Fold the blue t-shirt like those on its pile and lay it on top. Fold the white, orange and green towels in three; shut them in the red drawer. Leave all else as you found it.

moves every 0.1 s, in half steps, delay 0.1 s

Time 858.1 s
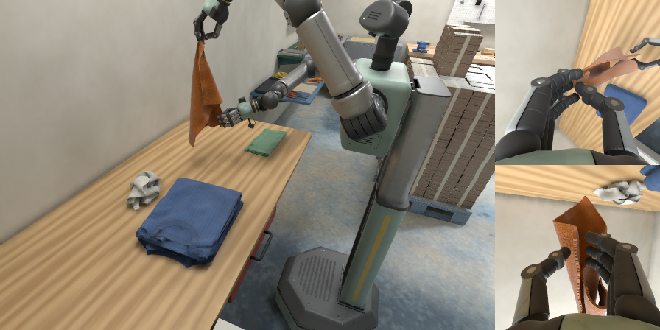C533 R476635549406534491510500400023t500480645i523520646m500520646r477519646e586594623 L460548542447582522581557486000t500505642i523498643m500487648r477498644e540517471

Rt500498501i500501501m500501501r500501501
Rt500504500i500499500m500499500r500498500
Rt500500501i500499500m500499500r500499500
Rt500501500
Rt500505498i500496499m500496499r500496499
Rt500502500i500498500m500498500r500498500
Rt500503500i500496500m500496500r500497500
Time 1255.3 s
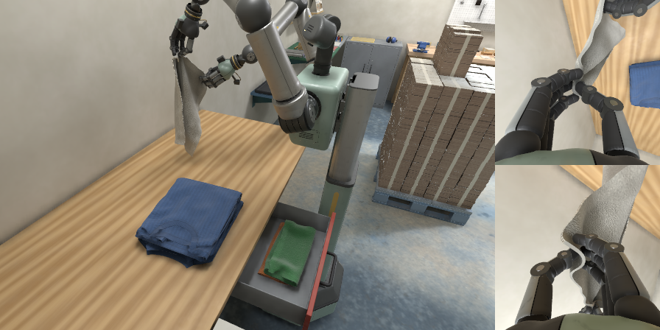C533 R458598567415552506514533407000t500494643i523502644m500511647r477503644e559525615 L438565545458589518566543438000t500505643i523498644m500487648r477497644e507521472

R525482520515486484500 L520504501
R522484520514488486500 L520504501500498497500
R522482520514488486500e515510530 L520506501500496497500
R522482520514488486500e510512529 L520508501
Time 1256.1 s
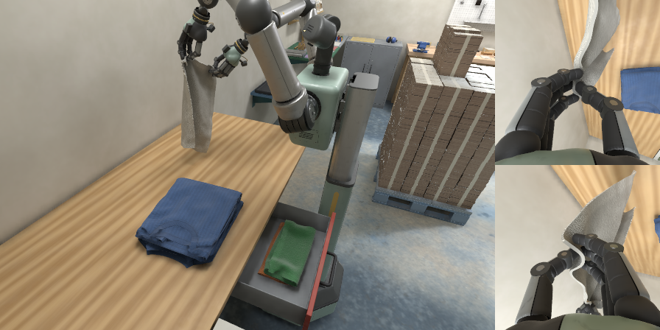C533 R468591576428570504540546421000t500494643i523502644m500511647r477503644e570526626 L445568545460590517569542441000t500505643i523498644m500487648r477497644e507522469

R521482519515486484500e500508513 L522510502501498498500
R519484521515488484500e494508511 L520510501501496498500
R518486519514488486500 L522512502
R519484518514488486500 L523512500501498498500
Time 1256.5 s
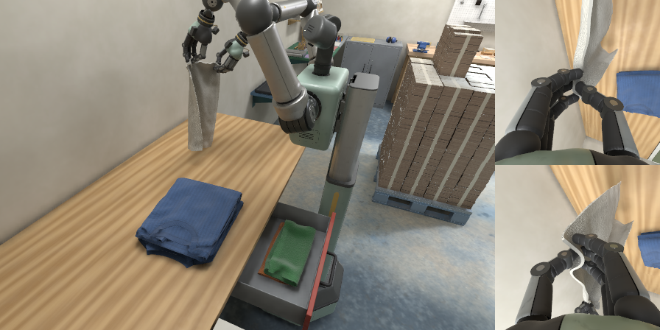C533 R472587580437577505554549431000t500495643i523502644m500511647r477503644e572526628 L450570545461590517571542444000t500505643i523498644m500487648r477497644e507522467

R520482516515488484500 L524510499501496498500
R519482515517488485500t500508496 L526510500501496498500
R517484517516488487500 L524512502
R517484517514488486500 L522514502501498498500e501500498
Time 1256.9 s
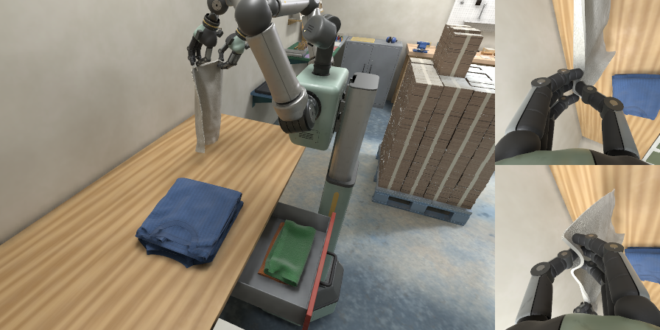C533 R476584584445583509566549443000t500495643i523502644m500512647r477503644e574524626 L455573546461591517573541446000t500505643i523498644m500487648r477497644e507522465

R517486517515486484500r500499500 L523514503501496498500
R517484517515486484500 L526514503
R517482517514488486500m500490496 L526514503501498498500
R516484515514488486500 L524514502500496497500
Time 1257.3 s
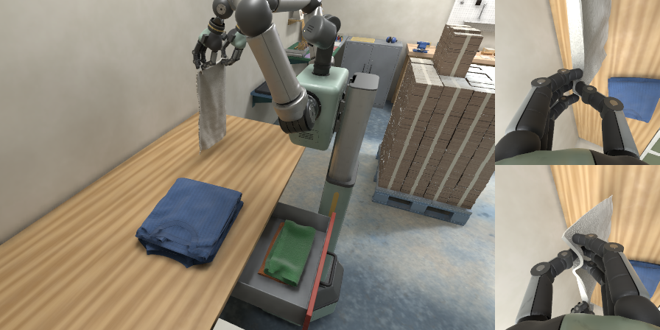C533 R479581588454588513576547456000t500495643i523502644m500512647r477503644e575522621 L459577547462591516574541447000t500505643i523498644m500487648r477497644e507522464

R512488510512490489500 L520510501
hold
hold
hold
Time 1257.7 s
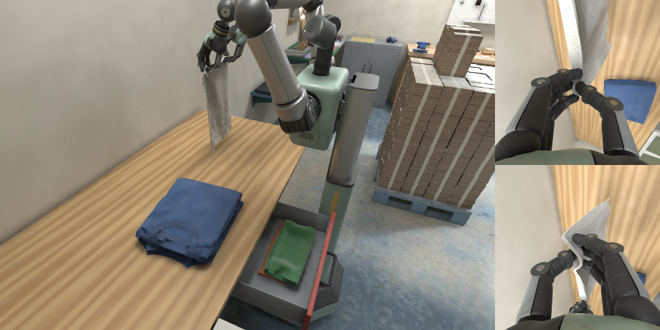C533 R482579590460590517583544465000t500495643i523502644m500512647r477504645e576520617 L463579547462591516576540448000t500505643i523498644m500487648r477497644e507523464

hold
L501500498500500500500
hold
hold
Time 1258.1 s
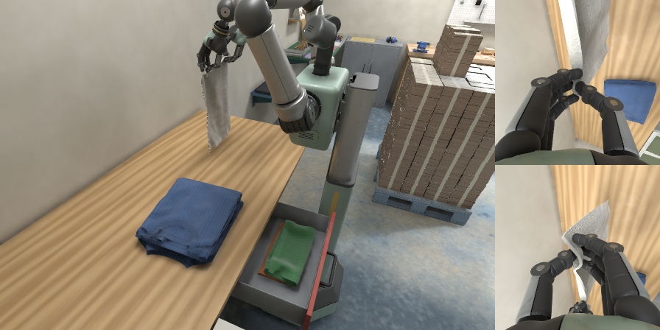C533 R482579590460590517583544465000t500495643i523502644m500512647r477504645e576520617 L463579548463591516576540448000t500505643i523498644m500487648r477497644e507523464

L501498496
hold
hold
hold
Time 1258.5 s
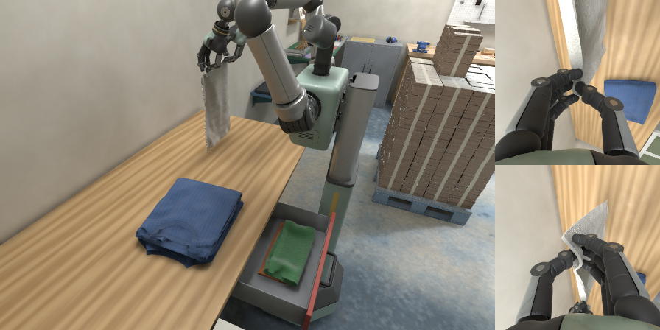C533 R482579590460590517583544465000t500495643i523502644m500512647r477504645e576520617 L463579548463591516576540448000t500505643i523498644m500487648r477497644e507523464

hold
hold
hold
hold
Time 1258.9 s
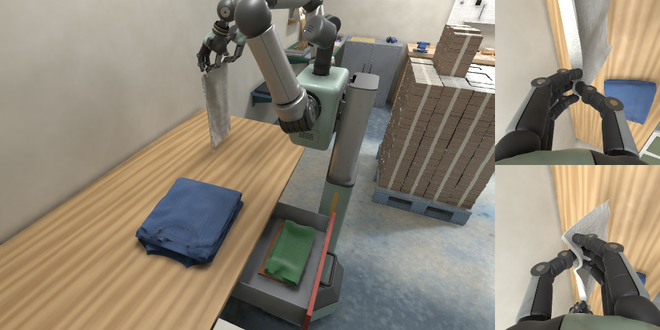C533 R482579590460590517583544465000t500495643i523502644m500512647r477504645e576520617 L463579548463591516576540448000t500505643i523498644m500487648r477497644e507523464

hold
hold
hold
hold
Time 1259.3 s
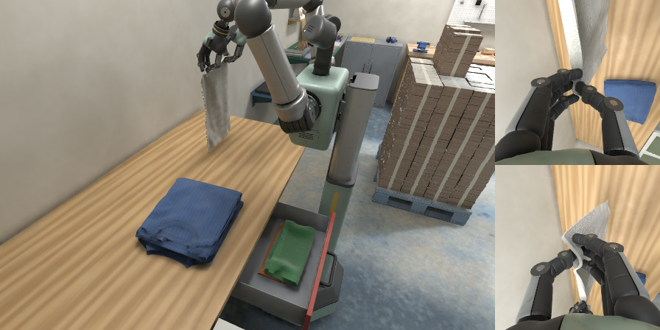C533 R482579590460590517583544465000t500495643i523502644m500512647r477504645e576520617 L463579547463591516576540448000t500505643i523498644m500487648r477497644e507523464

hold
hold
hold
hold
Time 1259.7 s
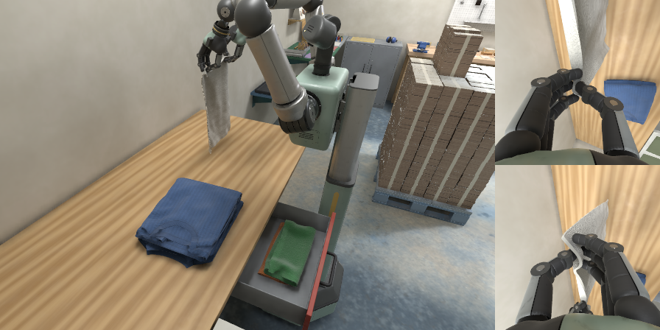C533 R482579590460590517583544465000t500495643i523502644m500512647r477504645e576520617 L463579547463591516576540448000t500505643i523498644m500487648r477497644e507523464

hold
hold
hold
hold
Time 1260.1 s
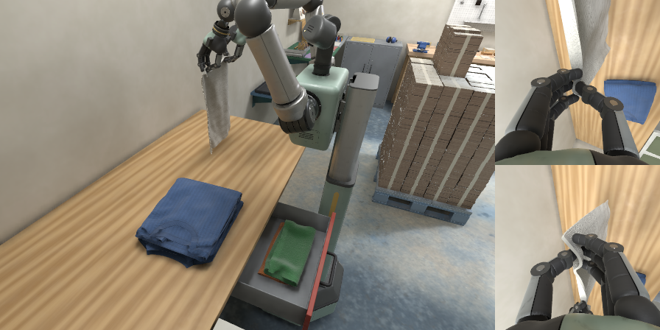C533 R482579590460590517583544465000t500495643i523502644m500512647r477504645e576520617 L463579547463591516576540448000t500505643i523498644m500487648r477497644e507523464

hold
hold
hold
hold
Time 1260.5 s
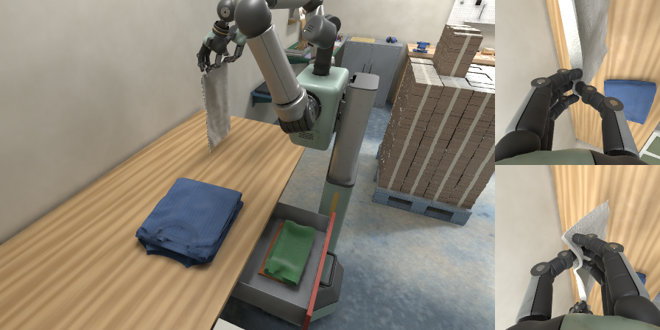C533 R482579590460590517583544465000t500495643i523502644m500512647r477504645e576520617 L463579547463591516576540448000t500505643i523498644m500487648r477497644e507523464

hold
hold
hold
hold
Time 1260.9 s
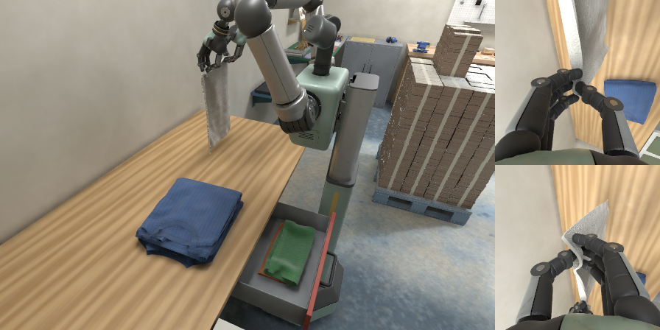C533 R482579590460590517583544465000t500495643i523502644m500512647r477504645e576520617 L463579547463591516576540448000t500505643i523498644m500487648r477497644e507523464

hold
hold
hold
hold
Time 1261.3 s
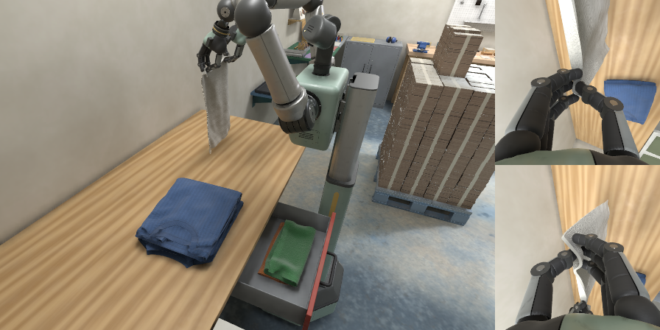C533 R482579590460590517583544465000t500495643i523502644m500512647r477504645e576520617 L463579547463591516576540448000t500505643i523498644m500487648r477497644e507523464

hold
B499500500
B492499500
B480497500
B467494500
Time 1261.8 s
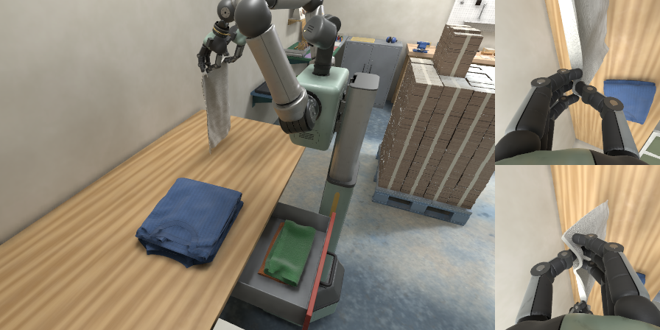C533 R482580590460590517583543465000t500495643i523502644m500512647r477504645e577520617 L464579547463592516576540448000t500505643i523498644m500487648r477497644e508523463

B457492500
B448491501
B442491501
B438490500
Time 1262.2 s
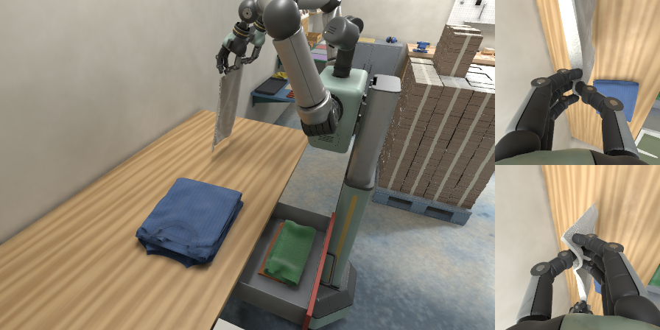C533 R504579584459590517583544465000t500495643i523502644m500512647r477504645e595520613 L486579542463591516576540448000t500505643i523498644m500487648r477497644e526523459

B440490500
B443490501
B450492501
B458493500
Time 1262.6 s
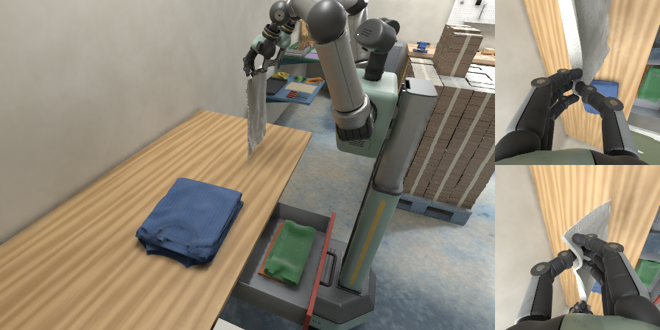C533 R530578578459590517583544465000t500495643i523502644m500512647r477504645e620520606 L512578535462591516576540449000t500505643i523498644m500487648r477497644e552523452

B468495500
B481497500
B492499500
hold
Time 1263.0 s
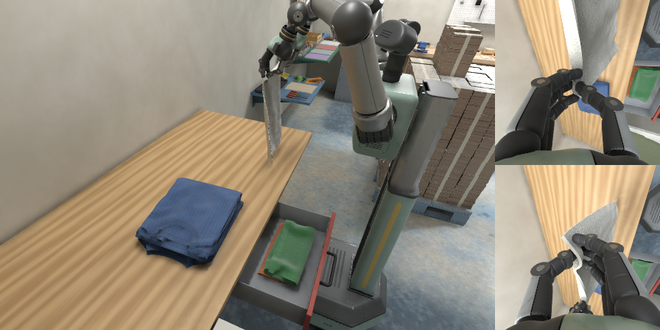C533 R542578575459590517583544465000t500495643i523502644m500512647r477504645e634520602 L524578532462591516576541449000t500505643i523498644m500487648r477497644e566523449

hold
hold
R508496499
hold
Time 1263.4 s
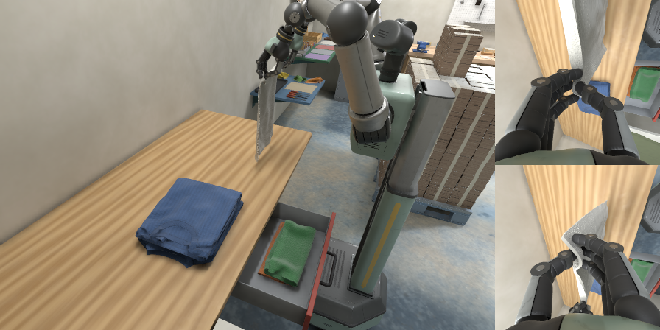C533 R540579575460590517583544465000t500495643i523502644m500512647r477504645e634520602 L521579532463591516576540448000t500505643i523498644m500487648r477497644e566523449

hold
hold
hold
R500500500500500500500 L500500500500500500500
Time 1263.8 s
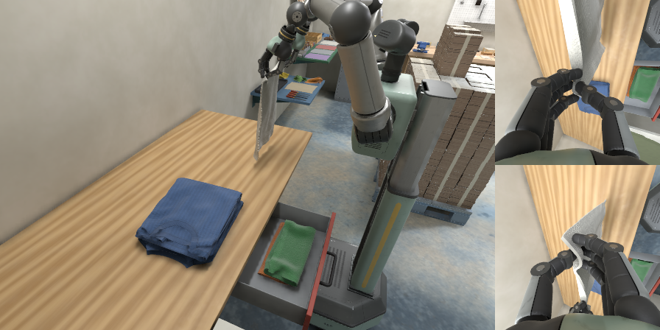C533 R541579575460590517583544465000t500495643i523502644m500512647r477504645e635520602 L523579532463591516576540449000t500505643i523498644m500487648r477497644e567523448

hold
hold
hold
hold
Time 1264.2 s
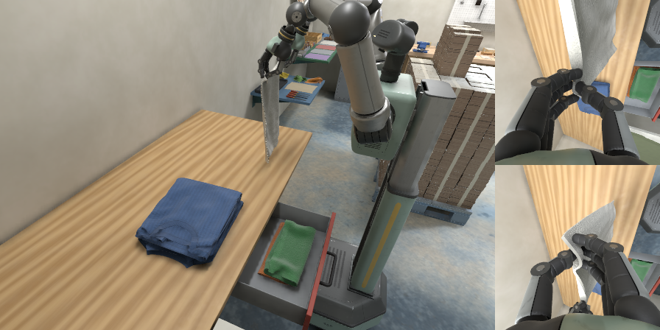C533 R541579575460590517583544466000t500495643i523502644m500512647r477504645e635520602 L523579532463591516576540448000t500505643i523498644m500487648r477497644e566523448

L501498498
hold
hold
hold
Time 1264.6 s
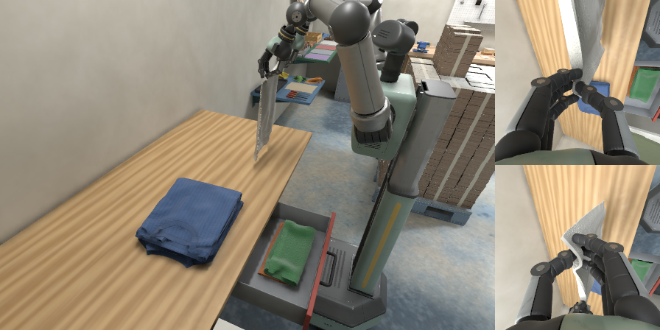C533 R541579575460590517583544466000t500495643i523502644m500512647r477504645e635520602 L523579532463591516576540448000t500505643i523498644m500487648r477497644e567523448

hold
R503498500
hold
hold
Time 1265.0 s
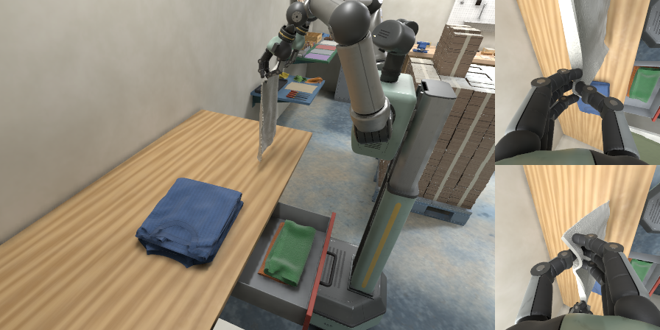C533 R541579575460590517583544466000t500495643i523502644m500512647r477504645e635520602 L523579532463591516576540448000t500505643i523498644m500487648r477497644e567523448

hold
hold
hold
hold
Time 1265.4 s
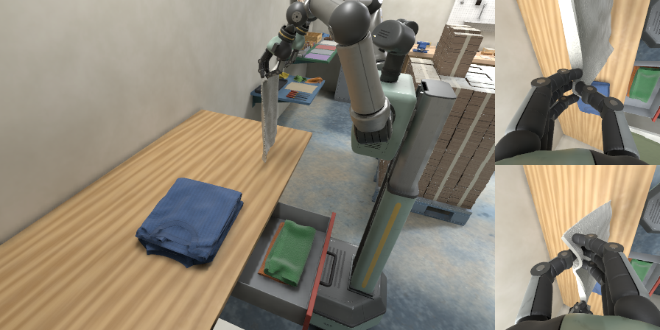C533 R541579575460590517583544466000t500495643i523502644m500512647r477504645e635520602 L523579532463591516576540448000t500505643i523498644m500487648r477497644e567523448

hold
hold
hold
hold
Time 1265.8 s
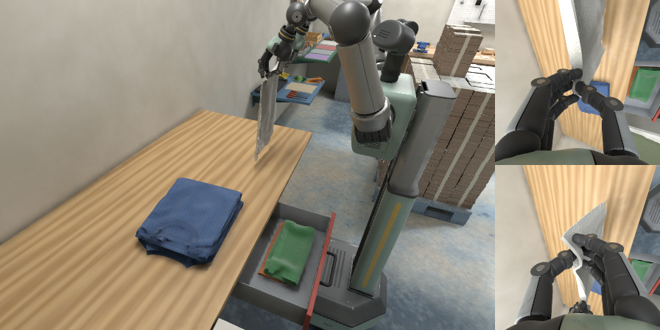C533 R541579575460590517583544466000t500495643i523502644m500512647r477504645e635520602 L523579532463591516576540448000t500505643i523498644m500487648r477497644e567523448

hold
hold
hold
hold
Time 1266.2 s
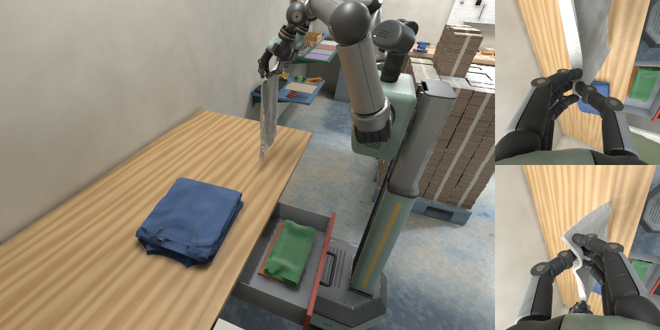C533 R541579575460590517583544466000t500495643i523502644m500512647r477504645e635520602 L523579532463591516576540448000t500505643i523498644m500487648r477497644e567523448

hold
hold
hold
hold
